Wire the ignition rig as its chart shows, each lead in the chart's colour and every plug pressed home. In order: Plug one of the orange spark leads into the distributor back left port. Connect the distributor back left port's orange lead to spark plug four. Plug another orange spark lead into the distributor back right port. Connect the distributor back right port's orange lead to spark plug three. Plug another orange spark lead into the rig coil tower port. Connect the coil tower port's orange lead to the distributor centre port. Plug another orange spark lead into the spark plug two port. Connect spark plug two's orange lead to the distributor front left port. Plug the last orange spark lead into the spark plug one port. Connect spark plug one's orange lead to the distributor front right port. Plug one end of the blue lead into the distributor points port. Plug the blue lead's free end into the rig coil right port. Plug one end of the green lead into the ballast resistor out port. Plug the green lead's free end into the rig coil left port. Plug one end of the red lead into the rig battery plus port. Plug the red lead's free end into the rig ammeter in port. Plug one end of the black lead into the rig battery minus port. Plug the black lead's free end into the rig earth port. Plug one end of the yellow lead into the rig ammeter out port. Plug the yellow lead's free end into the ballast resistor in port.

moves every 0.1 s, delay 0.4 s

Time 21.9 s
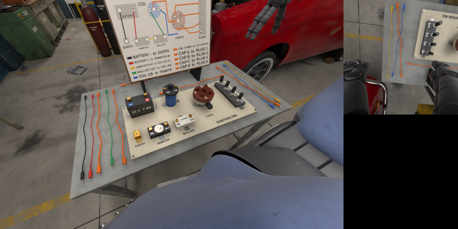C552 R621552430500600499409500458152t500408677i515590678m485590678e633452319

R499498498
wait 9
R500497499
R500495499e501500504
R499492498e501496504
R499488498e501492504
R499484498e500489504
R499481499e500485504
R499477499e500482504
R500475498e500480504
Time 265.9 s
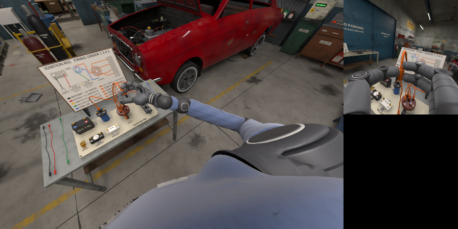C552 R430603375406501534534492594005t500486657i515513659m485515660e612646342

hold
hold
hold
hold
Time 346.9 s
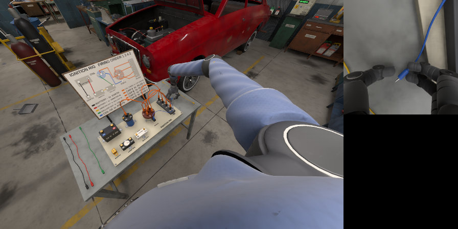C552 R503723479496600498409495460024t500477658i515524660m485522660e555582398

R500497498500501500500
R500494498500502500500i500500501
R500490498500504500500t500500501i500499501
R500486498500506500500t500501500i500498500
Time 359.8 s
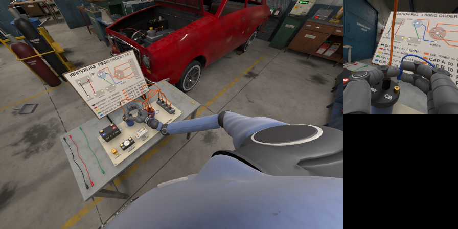C552 R411677404413492549549487586002t500486658i515510660m485511660e588647356

hold
hold
R501503498501499501500
R503506498
R501506499501500501500
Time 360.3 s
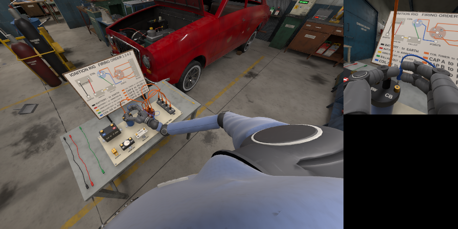C552 R411677404413492549550487586002t500486658i515510660m485511660e587647356

R498503501
R496502501
R497501501
R498501500
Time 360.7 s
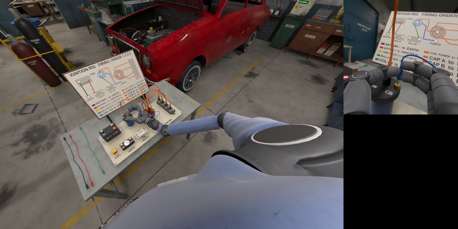C552 R411679404413491548549487586002t500486658i515510660m485511660e587648355

R499501499
R500502498
R501502498
hold
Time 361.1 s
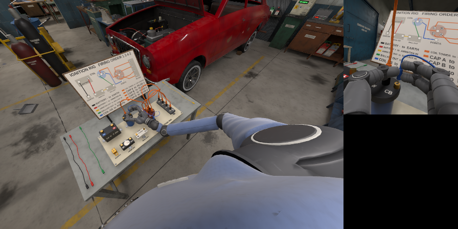C552 R410681405413490548549487586002t500486658i515510660m485510660e586649355

hold
hold
R502501497
R503502497
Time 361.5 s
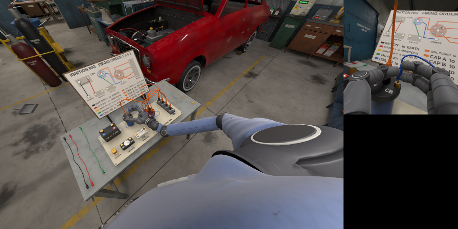C552 R410681405413490549549487586002t500486658i515510660m485510660e585649354

R503505497
R502508498t500517489i500486493m500486492
R501510498
R502511498
R502510498
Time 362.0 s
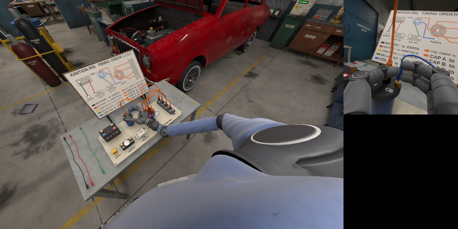C552 R411681405413490549550487586002t500486659i515509660m485510660e586649354

hold
Rt500518488i500485491m500485491
hold
hold
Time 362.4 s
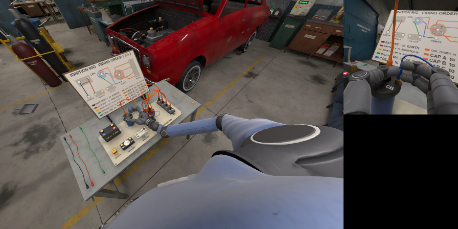C552 R411683405413489548550487586001t500486659i515509661m485510661e585651354

R502504497
R502503497
R502504497
R502505497
R502507497
R502508497
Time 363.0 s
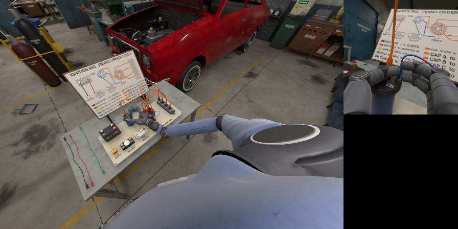C552 R411684405413490549550488586001t500486660i515509661m485510661e585651353

R503509497e500500500
R503510497
hold
hold
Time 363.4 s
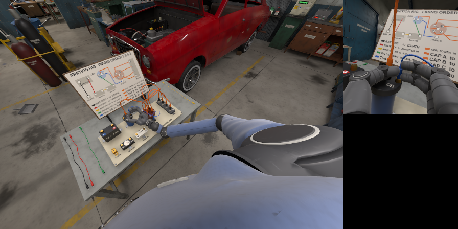C552 R411684405413489549550488586001t500486660i515509661m485510661e585651353

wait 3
R501504497
R500499498
R500498498
hold
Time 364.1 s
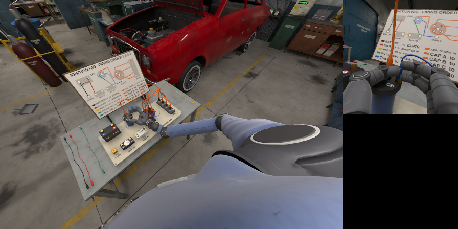C552 R411684405413489549550488586001t500486660i515509661m485510661e584651354

hold
Rt500516489i500487492m500486492
Rt500506494i500497496m500496496
R500499498t500495498i500509498m500508498
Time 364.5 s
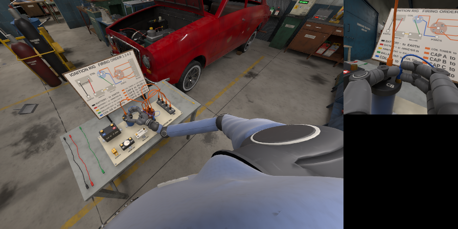C552 R411684404413490549550488586001t500486660i515509661m485510661e585650353

Rt500491500i500512499m500512499
Rt500490502i500513500m500512500
Rt500494501i500507501m500507501
Rt500498499m500502500
R500498498i500501500
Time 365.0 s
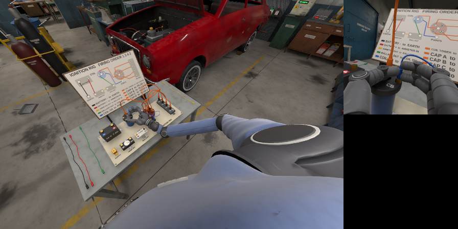C552 R411684404413490549550487586004t500485659i515511660m485511660e585650353

R506495495
R514491490
R521485483499500497500e527486503
R523482478498500493500e533479507
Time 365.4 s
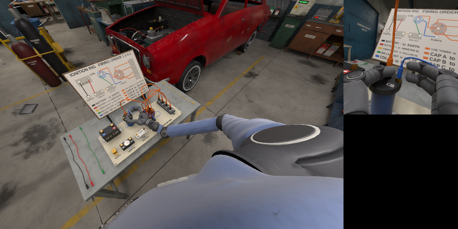C552 R411684404413490549549487586023t500477659i515522660m485522660e585650353

R519481475497499486500e533473512
R512485474496499481500e527471515
R505490478496498480500e517470519
R500495483496497481500
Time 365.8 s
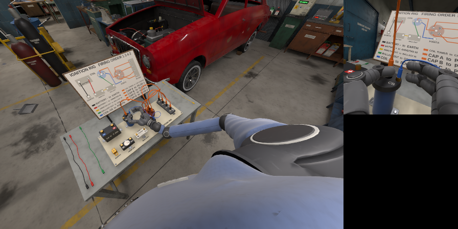C552 R416681401413492549549487586023t500476658i515522660m485522660e592648353

R499497492498497488500i500499500
R499497497499498495500
hold
hold
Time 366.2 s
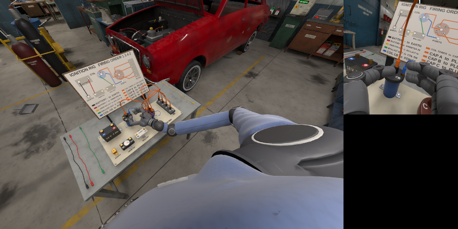C552 R422676391413515548545480587023t500476658i515522660m485522660e602637358

hold
B501502501
B502510506
B504521513
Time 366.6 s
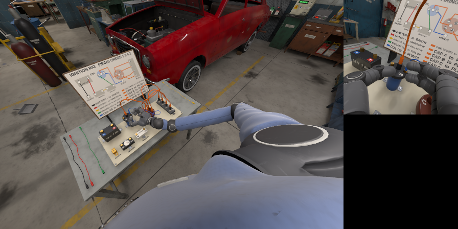C552 R422676389414525545540478589023t500476658i515522660m485522660e603633362

B506533520
B508544526
B510555532
R499499498 B511562537
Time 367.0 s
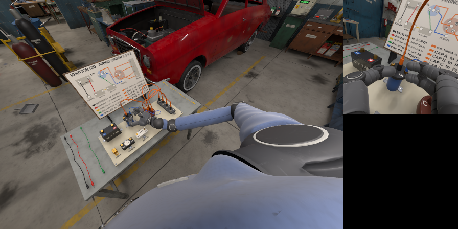C552 R421676389414525545540478589023t500476658i515521660m485522660e601632362

B511565539
B511566540
B511565539
B510560536
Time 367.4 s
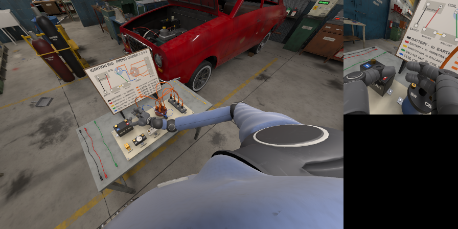C552 R420676388414525545540478589023t500476658i515521660m485522660e601633362

B509553532
B508544527
B506532520
B504519512
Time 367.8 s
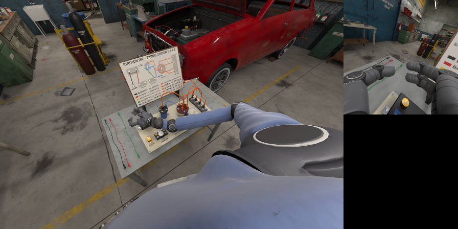C552 R422676389414525545540478589023t500476658i515521660m485522660e604632362

R502499499500500500500
hold
hold
hold
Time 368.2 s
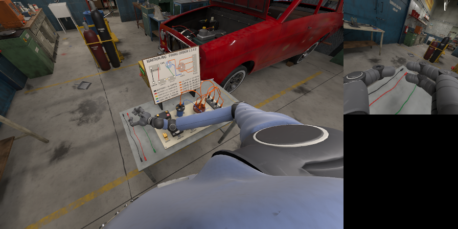C552 R423676389415525545540478589023t500476658i515521660m485522660e605632362

R495499498
hold
hold
hold
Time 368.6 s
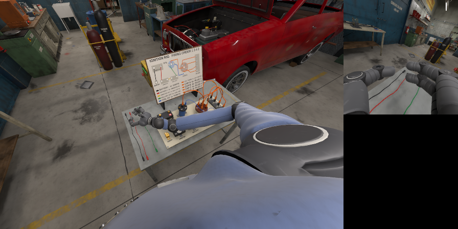C552 R423676389414525545541478589023t500476658i515521660m485522660e603632362

R499499498498496491500
R498501498497492482500
R498501504497489479500
R499505509498486479500
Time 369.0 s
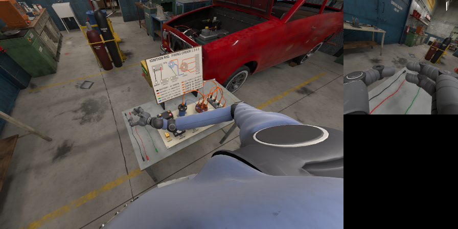C552 R422676389415525545540478589023t500476658i515521660m485522660e603632362

R500505517498483479500e485451536
R501507522498480479500e478450536
R500507526499478479500e472453534
R500509526500476480500e465459531
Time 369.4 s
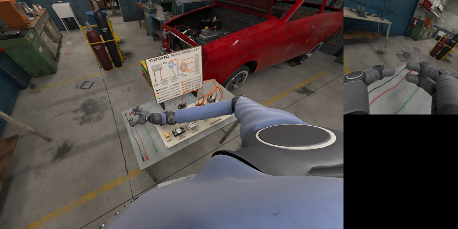C552 R421677389417542537528474592023t500476658i515521660m485522660e602623369

R499509526501476481500e458463529
R498508527502475481500
R496507525503475482500
R495507524505475482500
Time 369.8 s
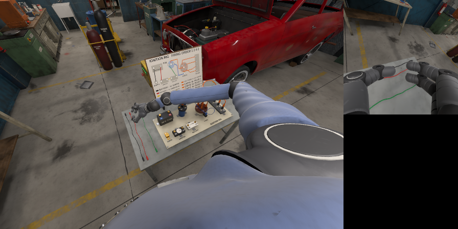C552 R422682397425564516496471595023t500476658i515521660m485522660e594606382

R494507523507474483500
R493507522507474484500e431467515
R493507522508473485500e429467511
R493507522509472486500e428470506
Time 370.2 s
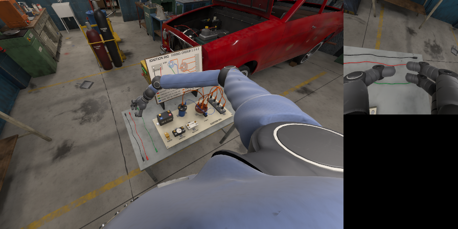C552 R422686407440580495457473586023t500476658i515521660m485522660e577592392

R493507522510472487500e430474501
R493507523510471489500e433477497
R493508523510470490500e435480493
R494508523510470491500e438484490
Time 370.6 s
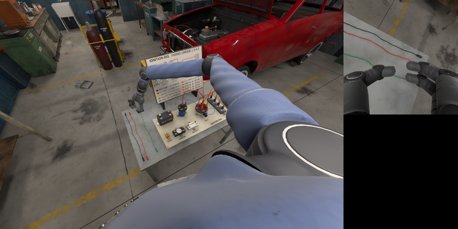C552 R421690417462591485424478561023t500476658i515521660m485522660e552579398

R494507523510470492500e440486488
R495509524510469493500
R495512523509470495500
R496515520508473496500
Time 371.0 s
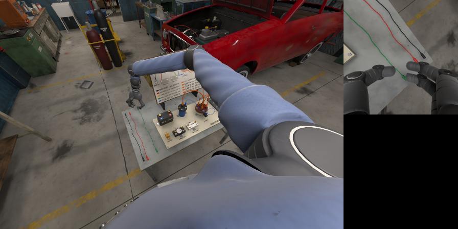C552 R419695427482597486404485522023t500476658i515521660m485522660e527569398

R497517516507478497500
R498519512506484498500
R499518507504490498500
R499516502503495499500
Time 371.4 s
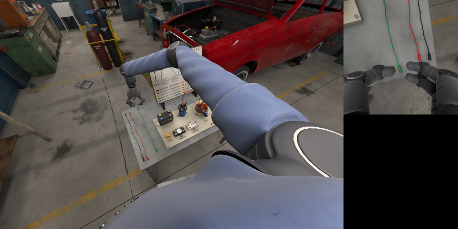C552 R418699438495600493403494478023t500476658i515521660m485522660e507565394

R499509499
R500503499
hold
hold
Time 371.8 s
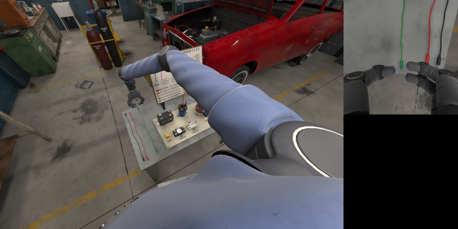C552 R417707444500600499411499455023t500476658i515521660m485522660e498568390

hold
R499512497500498500500
R498525497500496500500
R498529496
R499522498
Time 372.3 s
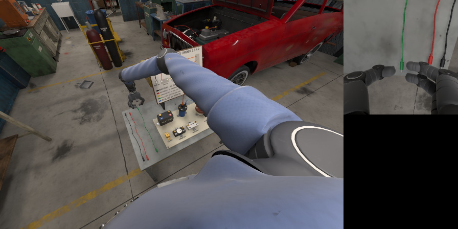C552 R417710444500600500411500454023t500476658i515521660m485522660e497570389

R500516498
R500511498e491521491
R501505498
R501502498
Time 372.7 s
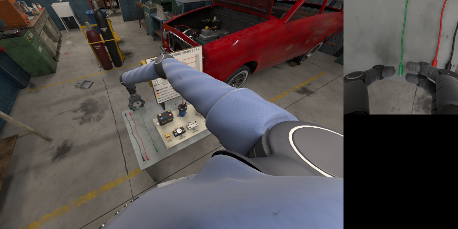C552 R416718444500600500413500451023t500476658i515521660m485522660e493577386

Rt500500501i500501501
Rm500500501
hold
hold
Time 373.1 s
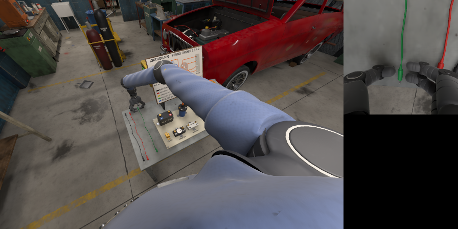C552 R416723444500600500413500451022t500477658i515521659m485522659e492582385

R500501499t500504501i500496501m500496501
hold
R500501499t500504500i500496500m500495500
Rt500503500i500495500m500495500
Rt500503500m500495500
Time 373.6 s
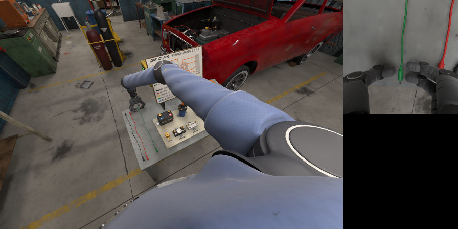C552 R416723444500600500413500451022t500477658i515521659m485521660e492582385

Ri500496501m500496501
Rt500503501i500496501m500496501
Rt500503501i500496501m500496501
R501501498t500498500i500495500m500501500
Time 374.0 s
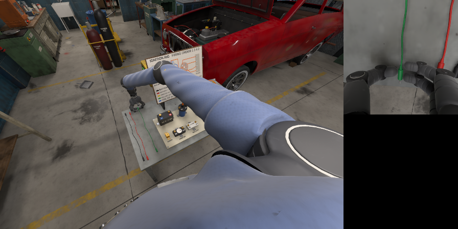C552 R416723444500600500413500451011t500482658i515515659m485515659e491582385

Rt500500499i500499500m500499500
Rt500504498i500497498m500497498
Rt500508497i500496497m500494497
Rt500509496i500494497m500492497
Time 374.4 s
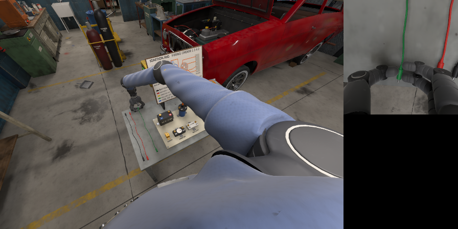C552 R416723444500600500413500451006t500484659i515512660m485512660e491582385

Rm500493497
hold
hold
R502488497500502500500t500512493i500491495m500490495
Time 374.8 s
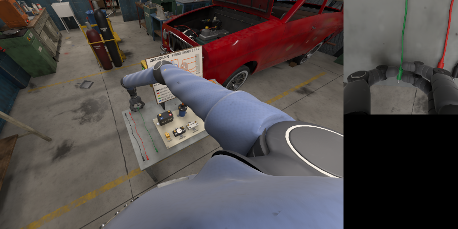C552 R416723444500600500413500451004t500485658i515511659m485512659e491582385

R504475494499506500500t500515491i500488493m500487493
R508462490498513500500t500514492i500489494m500488494
R512459484497520500500t500511494i500491495m500490495
R514459482495526500500t500509495i500492496m500491496
R516465480494528500500t500507497i500494498m500493497e531491512
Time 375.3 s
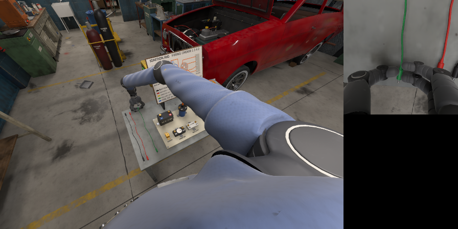C552 R416722444500600500413500451003t500485658i515511659m485511659e493581385

R517468479493530501500t500504498i500496499m500495498e536493512
R518472479493530502500t500502499i500498499m500496499e542497511
R520474479493530503500e545502511
R521476479492529503500t500504498i500497498e550505507
